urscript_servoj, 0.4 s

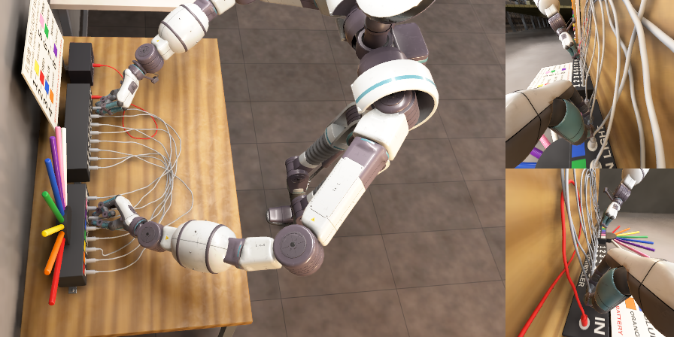R joints 70 43 -84 77 -5 7 7, 870 -173 46, 86 5 -50, 1 99 12, 0, tips 20 46 152, 24 72 155, 9 56 78. L joints 72 49 -87 73 6 15 -1, 872 271 44, 86 -5 -51, -2 99 -12, 0, tips 19 -46 152, 25 -72 154, 9 -56 79. Torso joints 540. Base. Camera 694 1027 1608, -19 -50 -85, -98 13 15
servoj([1.2251, 0.7574, -1.4618, 1.3441, -0.0801, 0.1141, 0.1181]) # right
rq_move(255) # right
set_thumb([0.020, 0.046, 0.152]) # right
set_index([0.024, 0.072, 0.155]) # right
set_middle([0.009, 0.056, 0.078]) # right
servoj([1.2625, 0.8471, -1.5257, 1.2698, 0.1080, 0.2692, -0.0183]) # left
rq_move(255) # left
set_thumb([0.019, -0.046, 0.152]) # left
set_index([0.025, -0.072, 0.154]) # left
set_middle([0.009, -0.056, 0.079]) # left
set_torso([0.540])
set_base([0.000, 0.000, 0.0000])

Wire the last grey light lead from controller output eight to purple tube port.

servoj([1.2295, 0.7521, -1.4641, 1.3360, -0.0796, 0.1168, 0.1202]) # right
set_thumb([0.022, 0.064, 0.146]) # right
set_index([0.027, 0.053, 0.148]) # right
set_middle([0.009, 0.055, 0.079]) # right
servoj([1.2666, 0.8444, -1.5291, 1.2660, 0.1073, 0.2703, -0.0143]) # left
set_thumb([0.022, -0.063, 0.146]) # left
set_index([0.027, -0.054, 0.148]) # left
set_base([0.000, 0.000, 0.0001])
